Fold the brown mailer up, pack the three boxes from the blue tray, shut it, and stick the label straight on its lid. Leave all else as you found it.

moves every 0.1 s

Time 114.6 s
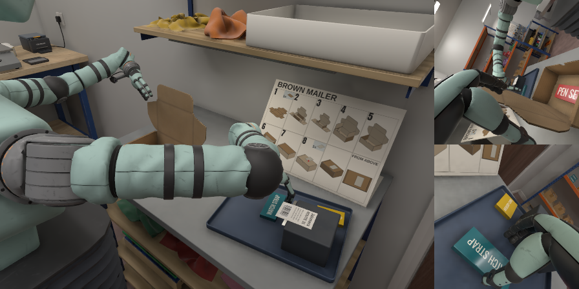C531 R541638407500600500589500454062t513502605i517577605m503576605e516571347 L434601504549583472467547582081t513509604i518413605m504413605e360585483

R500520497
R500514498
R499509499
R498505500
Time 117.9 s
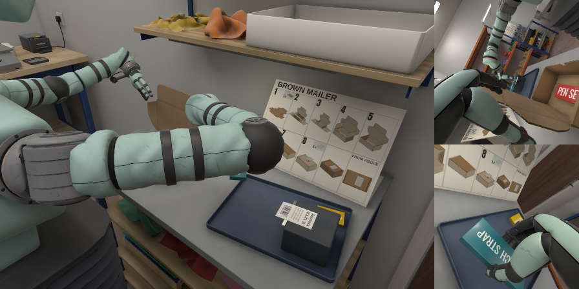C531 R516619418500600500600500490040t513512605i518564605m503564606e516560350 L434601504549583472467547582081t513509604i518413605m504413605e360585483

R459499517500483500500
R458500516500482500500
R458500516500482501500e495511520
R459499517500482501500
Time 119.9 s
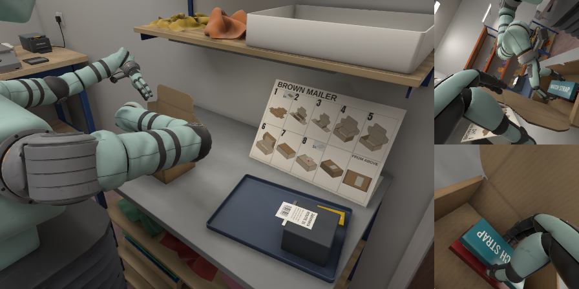C531 R448639467500600499567501575040t513512605i518564605m503564606e485586396 L434601504549583472467547582081t513509604i518413605m504413605e360586484

R501517498
R500510498t501523495i500485496m500491497
R500504499t500508499i500495499m500497499
Rt500499500i500501500m500501500
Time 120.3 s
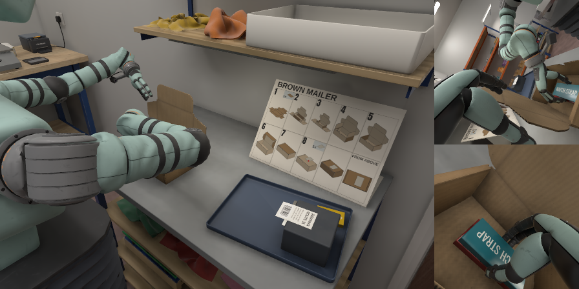C531 R448644467500600500567500575041t513510604i518564605m503564605e484589395 L434601505549583472467547582081t513509604i518413605m504413605e360586483

Rt500499500i500502500m500502500
Rt500499500i500502500m500502500
Rt500499500i500502500m500502500
Rt500496500i500505500m500505500
Rt500493500i500509500m500509500
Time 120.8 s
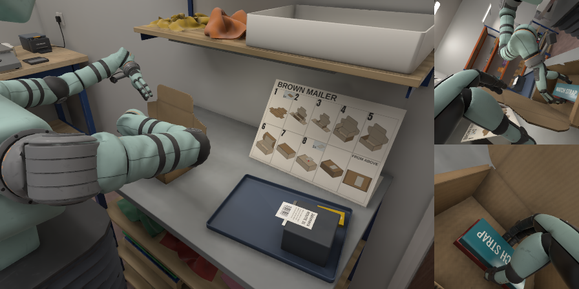C531 R448644467500600500567500575047t513508605i518567605m503567606e484589395 L434601505549583472467547582081t513509604i518413605m504413605e360586484

Rt500495500i500507500m500507500
Rt500498500
R500497498
R500490498
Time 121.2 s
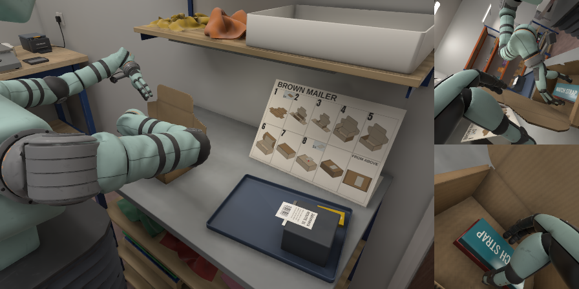C531 R448643467500600500567500575058t513503605i518574605m503574606e484589395 L434601505549583472467547582081t513509604i518413605m504413605e360586484

R500480498
R501464496
R503453492
R511458480
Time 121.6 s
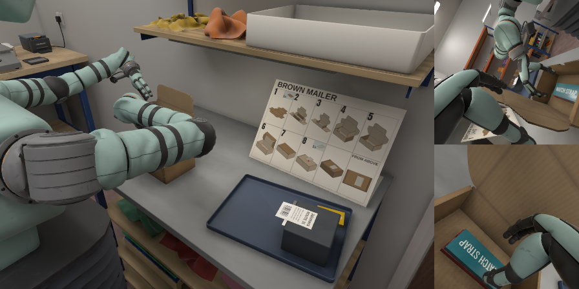C531 R449628464500600500566500575058t513504605i518574605m503574606e487582395 L434601505549583472467547582081t513509604i518413605m504413605e360586484

R522470469
R532483463
R537493461m500501500
R538497460499498500500
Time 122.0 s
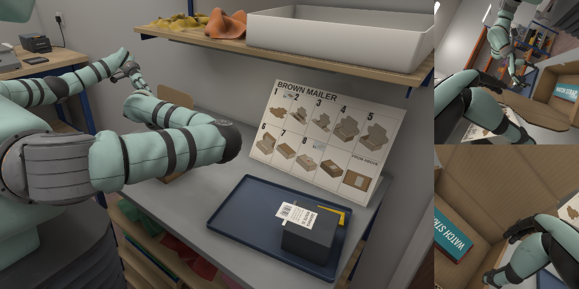C531 R463621449500600501566500575058t513504605i518574605m503574606e501577382 L434601504549583472467547582081t513509604i518413605m504413605e360586484

R539498460499497500500i500501500
R540498461499496500500
R541498464499496500500
R545498469499496499500
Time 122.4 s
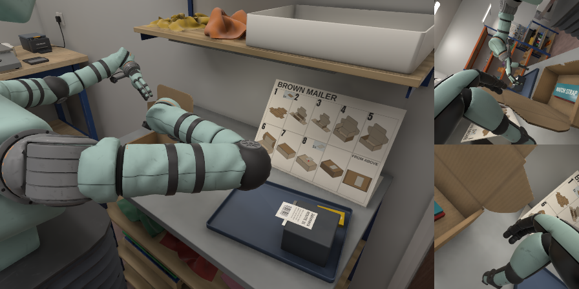C531 R481621433500600500561500579059t513504605i518575605m503575605e513576358 L434601504549583472467547582081t513509604i518413605m504413605e360586484

R548499474500496499500t500499500i500501500m500501500
R549499478500496500500e506487452
R550499480500496500500e503483457
R550499481500496500500e500486462
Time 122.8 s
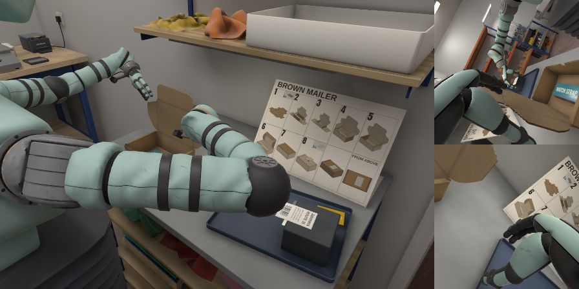C531 R501621424500600500557500582060t513503605i518576605m503576605e516570336 L434601504549583472467547582081t513509604i518413605m504413605e360585484

R550498481500497500500t500499500i500501500m500501500
R550498481500496500500
R550498481500496499500
R550498480500496499500
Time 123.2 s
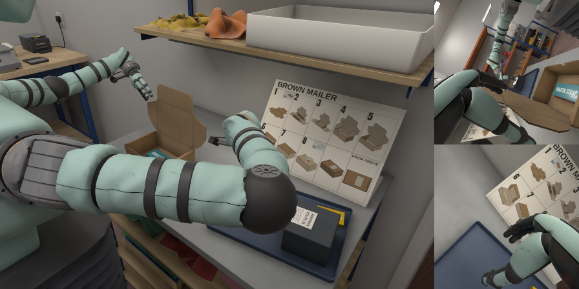C531 R524621416500600500552500586062t513502605i518576605m503576605e515564322 L434601504549583472467547582081t513509604i518413605m504413605e360586484

R550499480500496500500
R550498481500496500500
R549498481500496499500
R549499481500496499500
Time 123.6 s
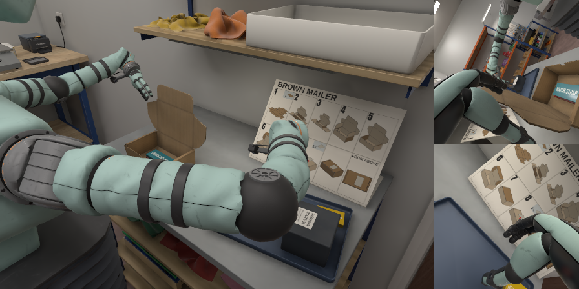C531 R549621407499600500545500589062t513502605i518576605m503576605e514563318 L434601504549583472467547582081t513509604i518413605m504413605e360586484

R549499481500496499500
R549498481500496499500
R549500481500497499500
R547505482
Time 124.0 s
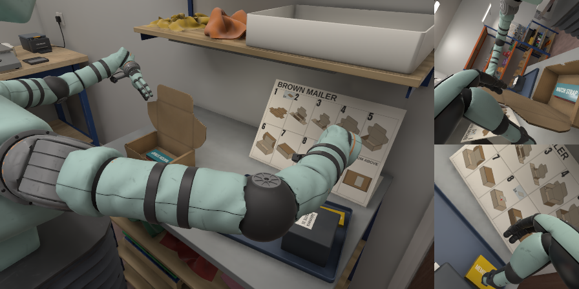C531 R572622399499600501541500591062t513502605i518576605m503576605e515567322 L434601504549583472467547582081t513509604i518413605m504413605e360586484

R542514484
R525531490
R508542496
R501528499
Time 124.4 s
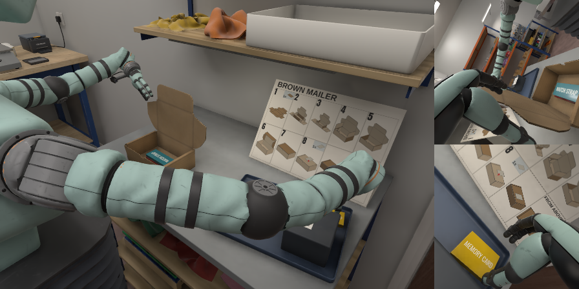C531 R581636395499600501541500591062t513502605i518576605m503576605e515578331 L434601504549583472467547582081t513509604i518413605m504413605e360586484

R498509499
hold
hold
hold
hold
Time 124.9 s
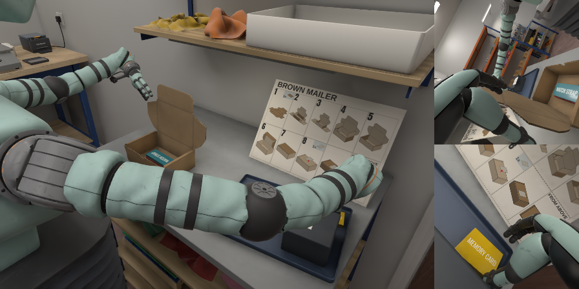C531 R581637395500600500541500591062t513502605i518576605m503576605e515579332 L434601504549583472467547582081t513509604i518413605m504413605e360586484

R499497501
R498497501
hold
hold
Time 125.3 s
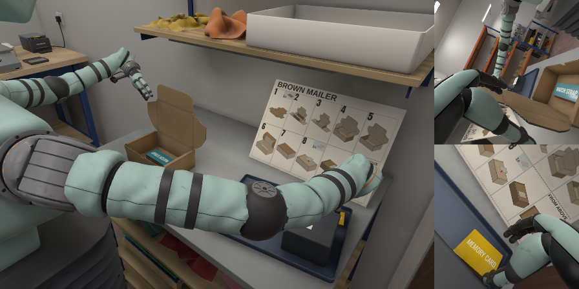C531 R581637395500600500541500591062t513502605i518576605m503576605e515579332 L434601504549583472467547582081t513509604i518413605m504413605e360586484

hold
R499509501
R499519501
R498519501
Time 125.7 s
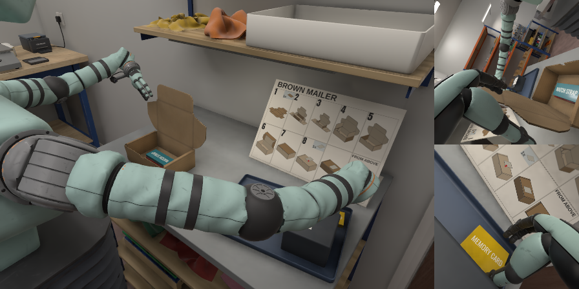C531 R581642396500600500541500591062t513502605i518576605m503576605e514582334 L434601504549583472467547582081t513509604i518413605m504413605e360586484

R498514500
R498508499
R498504500
R498501499
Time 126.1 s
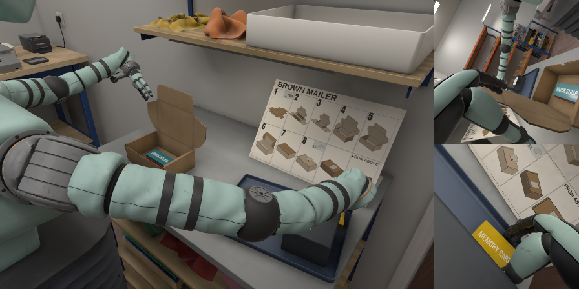C531 R581646396500600500541500591062t513502605i518576605m503576605e514585336 L434601504549583472467547582081t513509604i518413605m504413605e360586484

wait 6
Rm501501500
hold
R498498499
hold
Rt500502500i500497500m500497500
Rt500508500i500491500m499492500
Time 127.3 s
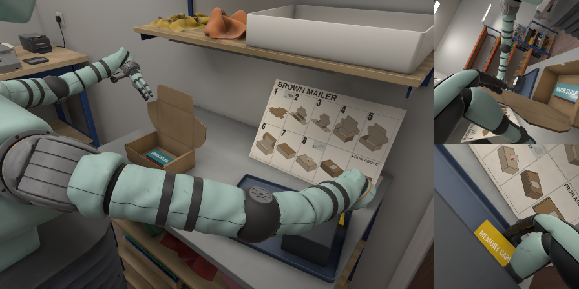C531 R581647396500600500541500591060t513503605i518575605m504576605e514585336 L434601504549583472467547582081t513509604i518413605m504413605e360586484

Rt500512500i500488500m499488500
Rt500511500i500488500m500488500
Rt500499500i500501500m500495500
Rt500510499i500495499m500498499
Rt501522497i499488498m500496498
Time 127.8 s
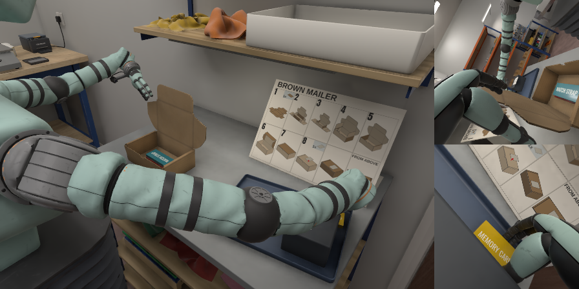C531 R581647396500600500541500591049t513507605i518568605m503568606e514585336 L434601504549583472467547582081t513509604i518413605m504413605e360586484

Rt502532494i499482497m500492498
R499496499t502529494
R498489499t502530493i500480496m500489498
R498482499i500479496
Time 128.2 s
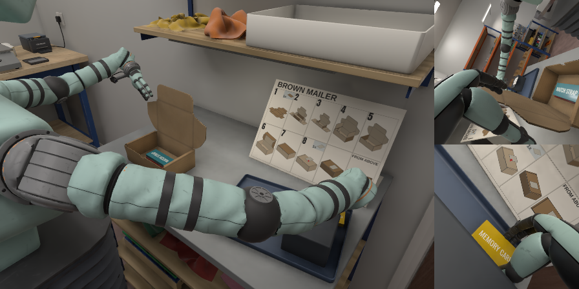C531 R581646395500600500541500591046t513510605i517568605m503569605e514584335 L434601504549583472467547582081t513509604i518413605m504413605e360586484

R498477500m501488497e503486497
R498475500
R498482499
hold
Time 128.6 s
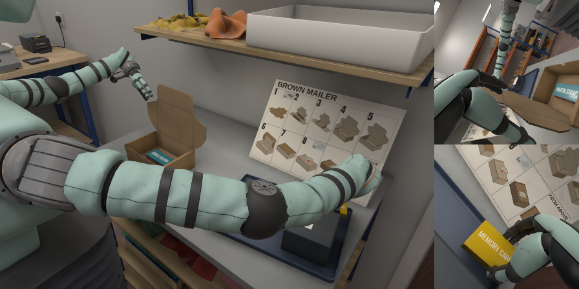C531 R581637395500600500541500591045t513510605i518568605m504568605e515578332 L434601504549583472467547582081t513509604i518413605m504413605e360586484

hold
hold
hold
R498475500
R496454501
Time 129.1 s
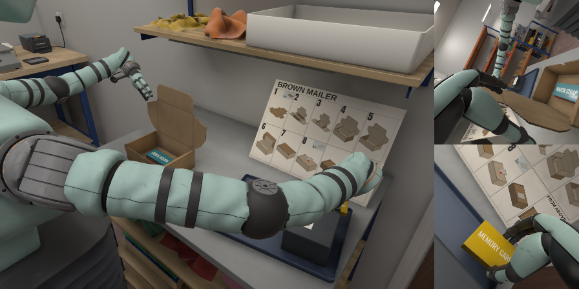C531 R581636395500600500541500591045t513510605i518567605m504568605e515576331 L434601504549583472467547582081t513509604i518413605m504413605e360586484

R484454505
R469465510
R458481514500502500500
R452493516500503501500
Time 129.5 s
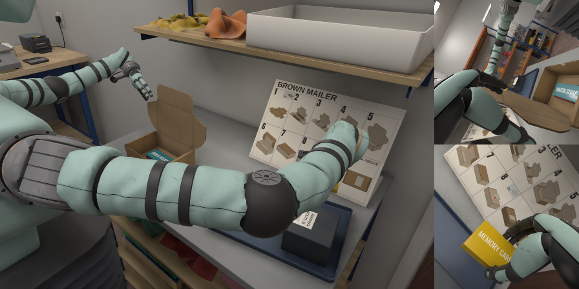C531 R570618400501600500542500591045t513510605i518567605m504568605e515566322 L434601504549583472467547582081t513509604i518413605m504413605e360586484

R449498517500503501500
R449500518500504501500
R449499518501504501500
R449499518501504501500
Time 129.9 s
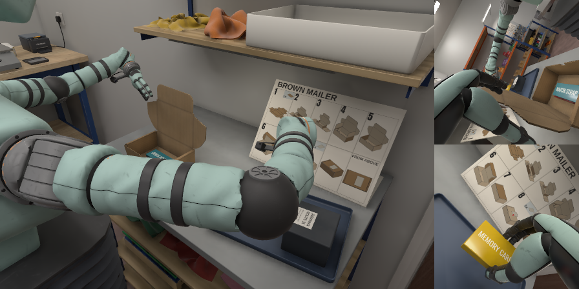C531 R551618406500600500547500588045t513510605i518567605m504568605e514561318 L434601504549583472467547582081t513509604i518413605m504413605e360585484

R449499517500504501500t503530493m500489498
R450499517500503501500
R450499518500503501500e504504517
R450499518500504500500
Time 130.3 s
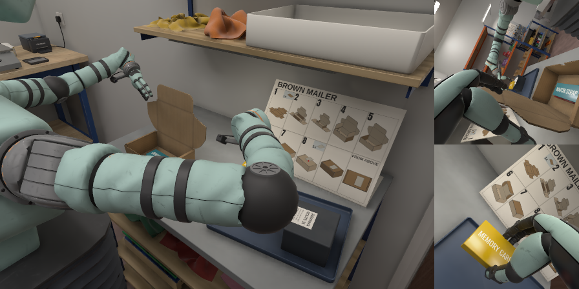C531 R526619415500600500553500585045t513510605i518567605m504568605e515562322 L434601504549583472467547582081t513509604i518413605m504413605e360585483

R450499518500504500500
R450500517500504501500
R450500517500504501500
R450499517500504501500
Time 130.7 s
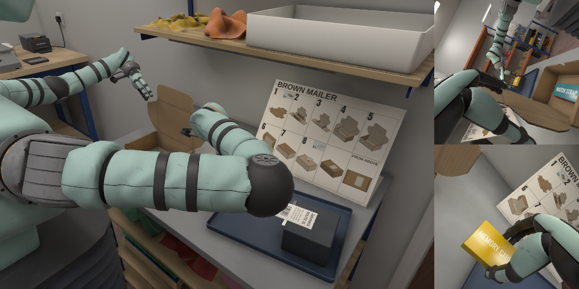C531 R504619423500600500558500581045t513510605i518567605m504568605e516567334 L434601504549583472467547582081t513509604i518413605m504413605e360585483

R450499518500504501500
R451499520500503500500
R454500524500503500500
R458501529500504500500
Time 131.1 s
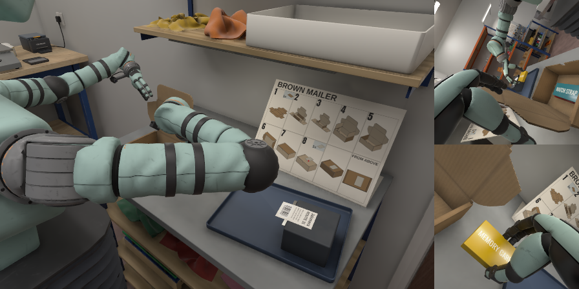C531 R485619431500600500562500579045t513510605i518567605m504568605e514572355 L434601504549583472467547582081t513509604i518413605m504413605e360585483

R460501533500504500500
R462501535500504500500
R463502536
R463502536
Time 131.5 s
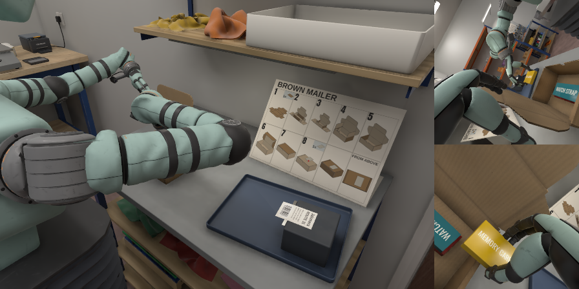C531 R468621447500600499566501575045t513510605i518567605m504568605e504574379 L434601504549583472467547582081t513509604i518413605m504413605e360585483

R464503536
R466508534
R476522524
R487535513
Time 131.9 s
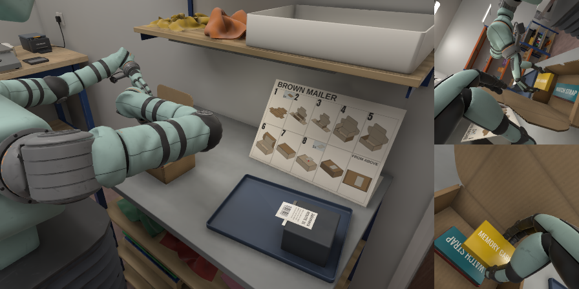C531 R452625462500600499567501575045t513510605i518567605m504568605e490578394 L434601505549583472467547582081t513509604i518413605m504413605e360585483

R495536504
R500528499
R501518498
R501509498t503523496i499485498m500492499
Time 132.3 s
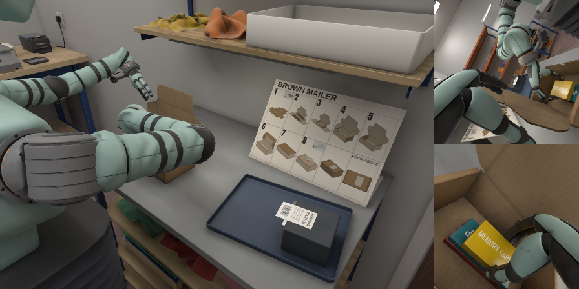C531 R450640465500600499566500575045t513510605i518567605m504568605e487586394 L434601504549583472467547582081t513509604i518413605m504413605e360585483

R500504498t501508500i500495500m500497500
Rt500499500i500501500m500501500
Ri500501500m500501500
Rt500499500i500502500m500502500
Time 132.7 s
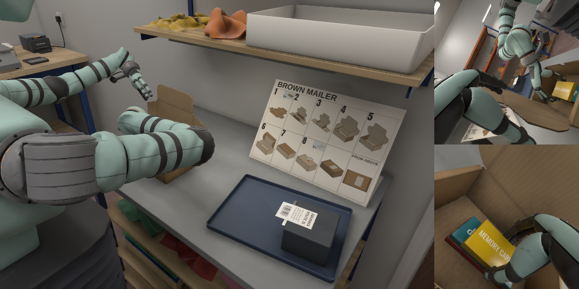C531 R450641465500600500566500575049t513508605i518569605m504569606e487587394 L434601504549583472467547582081t513509604i518413605m504413605e360585483

Rt500498500i500502500m500502500
Rt500494500i500505500m500506500
Rt500491500i500509500m500509500
Rt499494500i500506500m500506500
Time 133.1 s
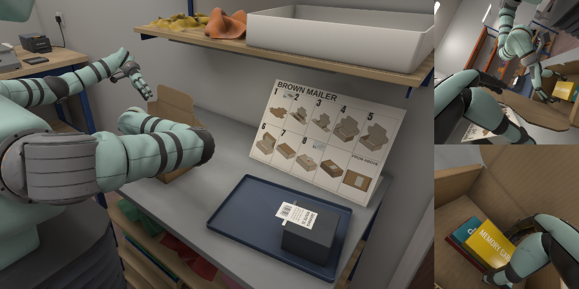C531 R450641465500600500566500575060t513503605i518575606m504575606e487587393 L434601505549583472467547582081t513509604i518413605m504413605e360585483

Rt499498500
R501497499i499500500
R501489499
R500480498i499499500m500499500
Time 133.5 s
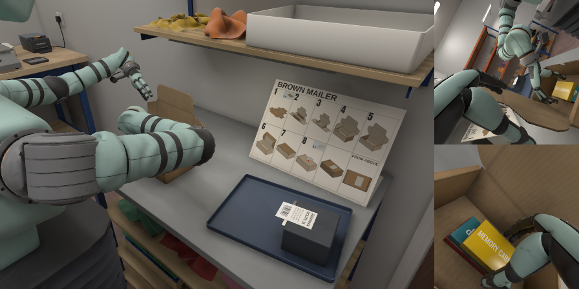C531 R450639465500600500566500575065t513500605i518578606m504578606e487586394 L434601505549583472467547582081t513509604i518413605m504413605e360585483

R500469496t500502500i500498500e506481503
R500462495t500511500i500493500m500496499
R500473496t500500499i500501500m500500499
Rt500508500i500495500m500497500
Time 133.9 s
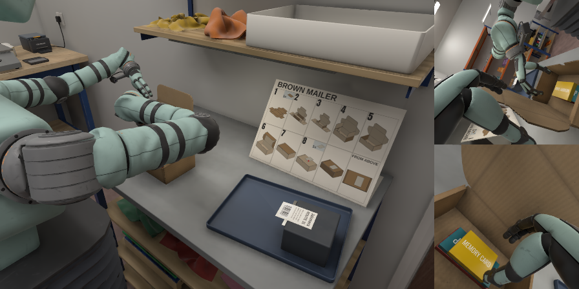C531 R450627464500600500566500575056t513506605i518573606m504575605e490579394 L434601504549583472467547582081t513509604i518413605m504413605e360585484

Rt500496500i500503500m500501501
Rt500497500
Rm500502500
R500498498
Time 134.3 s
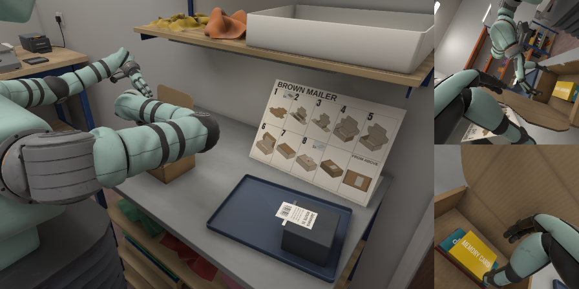C531 R450627464500600500566500575060t512504605i518576606m504576606e490578394 L434601505549583472467547582081t513509604i518413605m504413605e360585483

R504492492t500502500i500499500m500499499
R511482480t501507500i500496500m500497500
R519479471t500501500i500501500m500499500
R526483467t500506500i500496500m500497500
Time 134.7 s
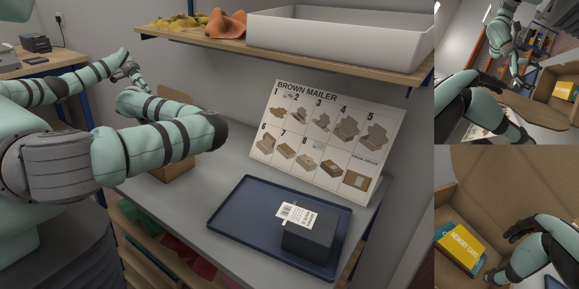C531 R454622458500600500566500575056t513506605i518574606m504575605e496575389 L434601505549583472467547582081t513509604i518413605m504413605e360585483

R529488466t500498500i500500499m500499500
R529490466i500499500
R525491474500500500500t500496500i500502500m500501500
R517491489500499500500
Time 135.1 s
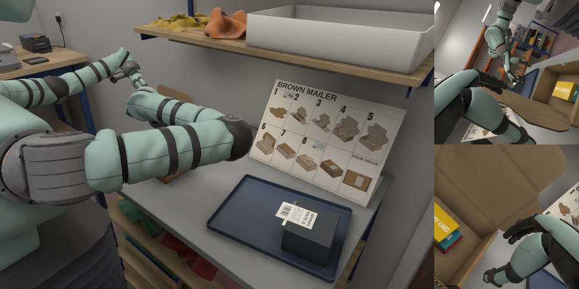C531 R466617444500600501566500575056t513506605i518574605m504574605e507571375 L434601504549583472467547582081t513509604i518413605m504413605e360585483

R509491500501495499500i500502500m500502500
R505491505503489498500i500501500
R504490505505484498500t500498500i500502500m500502500
R504489504506483498500i500501500
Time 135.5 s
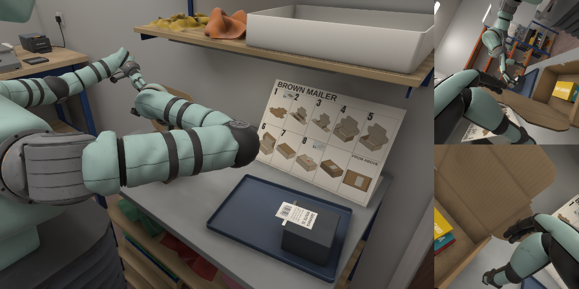C531 R470613445501600505554495584060t513503605i518576605m504576605e510572369 L434601505549583472467547582081t513509604i518413605m504413605e360585483

R503490503507484498500t500498500i500502500m500502500
R503490503507484498500i500501500m500501500
R503490503506483498500t500498500i500502500m500502500
R503490503506483498500i500501500m500501500
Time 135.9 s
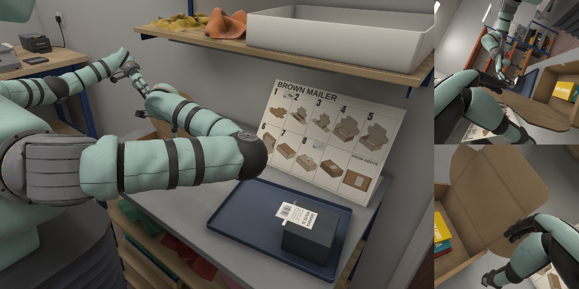C531 R472610447502599514533486593063t513502605i518577606m504577605e512574362 L434601504549583472467547582081t513509604i518413605m504413605e360585483

R503490503506483498500t500498500i500502500m500502500
R503490502506483498500i500501500
R503490501506484498500t500499500i500501500
R503491501506484498500i500501500m500501500
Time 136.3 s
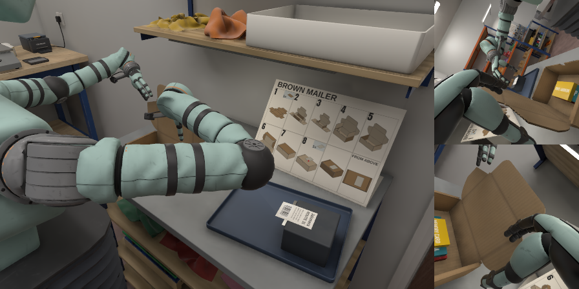C531 R473605449500597524505476597067t512500605i518579606m504579605e514574355 L434601504549583472467547582081t513509604i518413605m504413605e360585483

R503492501506483498500t500499500i500502500m500502500
R504493502506483499500t500499500
R504494502506483499500t500498500m500502500
R504494501506483498500i500501500
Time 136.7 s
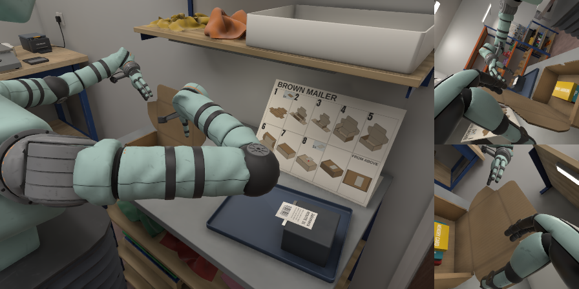C531 R475602451495595532479468592070t512498605i518581606m504581605e515572349 L434601504549583472467547582081t513509604i518413605m504413605e360585483

R504495501506483498500t500498500i500501500m500501500
R504496501506484498500m500501500
R505497501507484498500t500499500i500501500m500502500
R505498501506483498500i500501500
